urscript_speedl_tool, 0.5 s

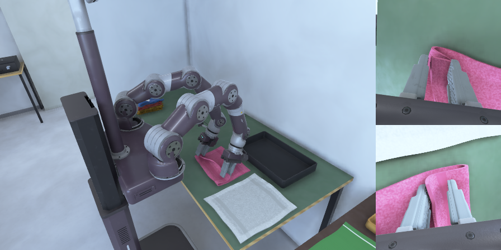R 124 819 862, -37 88 -32, -79 -47 -40, 28. L 11 808 1029, -46 89 -7, 77 44 46, 30. Base. Camera 1629, -4 52 85, 100 7 0

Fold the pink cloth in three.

speedl(in_tool([0.001, -0.011, -0.014, 0.20, -0.04, 0.00]), a=5) # right
rq_move(180) # right
speedl(in_tool([0.002, 0.016, -0.017, -0.17, -0.06, 0.00]), a=5) # left
rq_move(174) # left
set_base([0.000, 0.000, 0.000])
